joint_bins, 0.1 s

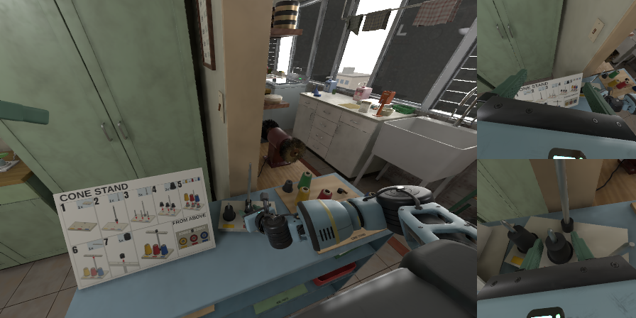R joints 76 48 -103 115 -4 -60 -84, 514 -189 58, 84 11 -54, 13 -99 0, 55. L joints 15 130 28 124 -70 35 31, 437 233 531, 78 -34 -53, -43 -90 -5, 110. Torso joints 499. Base. Head -17 34. Camera 122 -26 602, 79 -24 -56, -29 -96 0

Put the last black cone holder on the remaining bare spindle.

134 131 130 135 136 124 123 126 128 128 128 128 128 128 128 255 128 128 128 128 128 128
